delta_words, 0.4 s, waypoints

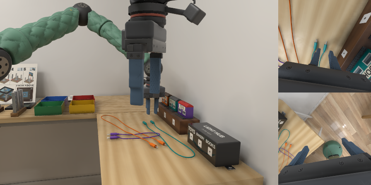R 15 67 402, 0 100 0, -31 0 -95, 110. L 63 265 1023, -1 100 3, 94 0 34, 28. Base. Camera 325, 0 17 99, 100 0 0

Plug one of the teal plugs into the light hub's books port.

R right 0 L right 3 down 46 near 1 ccw 1 B500500500
